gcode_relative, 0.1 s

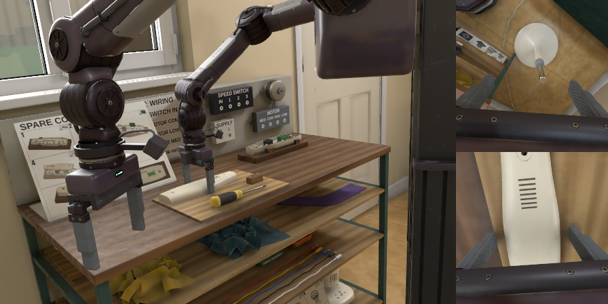R 524 -117 775, 0 0 -100, -87 49 0, 106. L 382 481 912, 0 0 -100, 0 100 0, 110. Base. Camera 17 939 1182, 34 -90 -26, -94 -33 -8

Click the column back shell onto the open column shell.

T1 G91 G1 X0.0 Y0.0 Z0.0 A0.0 B0.0 C0.0 S66.4
